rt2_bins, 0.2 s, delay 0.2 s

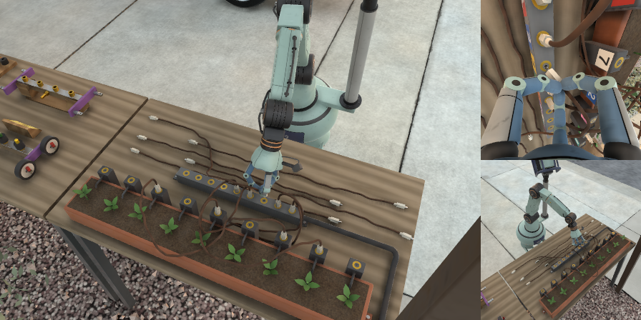R 540 89 946, 43 -2 -90, 79 -47 39, 2, tips 0 -7 130, 9 3 134, -10 3 134. Base. Camera 1166 354 1908, -57 -30 -77, -42 90 -3

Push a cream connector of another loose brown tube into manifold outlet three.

0 128 129 125 108 111 129 255 128 128 128 128 128 128 128 128 128 128 128 128
